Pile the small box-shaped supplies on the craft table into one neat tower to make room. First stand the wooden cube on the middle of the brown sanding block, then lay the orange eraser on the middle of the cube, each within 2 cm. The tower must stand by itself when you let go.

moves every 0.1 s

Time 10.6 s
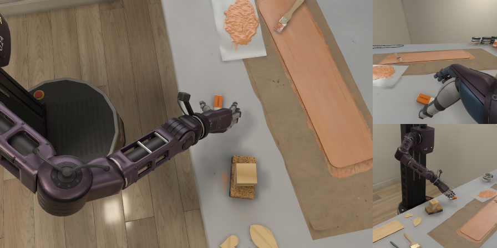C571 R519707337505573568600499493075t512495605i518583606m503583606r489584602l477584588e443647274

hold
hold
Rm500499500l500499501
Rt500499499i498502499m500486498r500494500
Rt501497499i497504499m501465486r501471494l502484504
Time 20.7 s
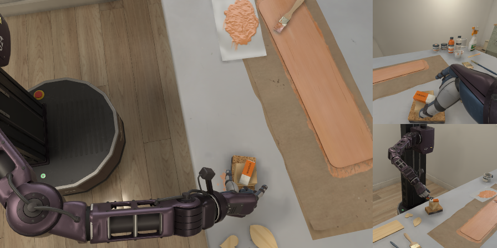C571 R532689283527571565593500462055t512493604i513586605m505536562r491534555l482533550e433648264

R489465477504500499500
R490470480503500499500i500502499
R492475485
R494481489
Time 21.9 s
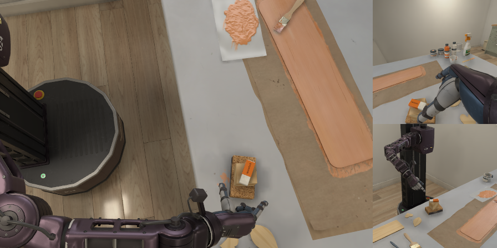C571 R528675274527568568593500462059t512490603i513585605m505536562r491534555l482533550e427644259

hold
hold
hold
hold
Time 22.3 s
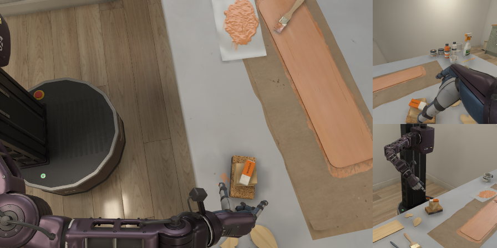C571 R528675274527568568593500462059t512490603i513585605m505536562r491534555l482533550e427644259

hold
hold
hold
hold
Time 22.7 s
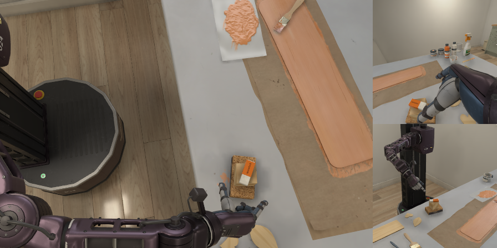C571 R528675274527568568593500462059t512490603i513585605m505536562r491534555l482533550e427644259

done
